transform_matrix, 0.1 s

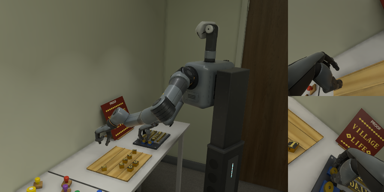R 406 177 839, 1 0 -100, 93 38 1, 15, tips 15 30 124, 25 62 124, 6 60 123, -13 40 60. L 366 529 934, 3 1 -100, -79 -61 -4, 16, tips 16 -24 123, 25 -68 125, 6 -44 75, -13 -40 66. Base. Camera -854 1256 1613, 73 -62 -27, -64 -77 2
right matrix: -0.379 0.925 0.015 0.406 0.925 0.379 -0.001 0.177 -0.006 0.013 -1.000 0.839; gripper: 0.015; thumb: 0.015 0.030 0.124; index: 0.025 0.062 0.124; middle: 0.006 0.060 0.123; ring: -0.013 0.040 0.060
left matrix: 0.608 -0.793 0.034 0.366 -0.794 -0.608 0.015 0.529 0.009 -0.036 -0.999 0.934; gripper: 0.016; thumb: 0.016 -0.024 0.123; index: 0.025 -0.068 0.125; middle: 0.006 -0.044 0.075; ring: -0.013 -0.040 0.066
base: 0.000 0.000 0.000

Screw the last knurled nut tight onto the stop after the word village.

right matrix: 0.100 0.995 0.021 0.405 0.995 -0.100 -0.010 0.180 -0.008 0.022 -1.000 0.840; gripper: 0.001; thumb: 0.018 0.039 0.121; index: 0.025 0.059 0.123; middle: 0.006 0.058 0.123; ring: -0.013 0.040 0.058
left matrix: 0.608 -0.793 0.034 0.366 -0.794 -0.608 0.014 0.530 0.010 -0.035 -0.999 0.934; index: 0.025 -0.069 0.125; middle: 0.006 -0.044 0.074
